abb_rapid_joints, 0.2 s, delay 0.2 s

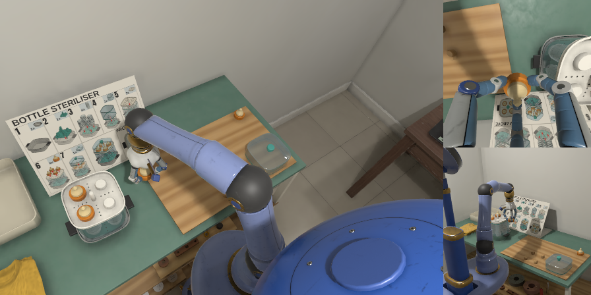R joints -37 15 -20 95 5 70 -38, 472 150 208, 1 0 -100, 59 80 0, 39, tips 0 -27 145, 24 14 146, -24 14 145. Torso joints 515. Base. Camera 4 348 1111, 38 -42 -82, -57 -81 14
MoveAbsJ [-37.0,15.2,-20.3,95.0,5.1,70.2,-38.0], vmax, fine, tool0;
g_MoveTo 38.6;
Set_thumb [0.0,-27.1,145.0];
Set_index [23.8,13.7,145.5];
Set_middle [-23.6,13.7,145.3];
Set_torso [515.4];
Set_base [0.0,0.0,0.0];

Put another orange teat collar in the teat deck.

MoveAbsJ [-42.9,19.0,-14.6,84.9,5.1,76.2,-34.3], vmax, fine, tool0;
g_MoveTo 23.7;
Set_thumb [0.0,-1.4,131.9];
Set_index [-9.9,-5.7,123.6];
Set_middle [8.5,-6.1,124.3];
Set_base [0.1,0.2,0.0];
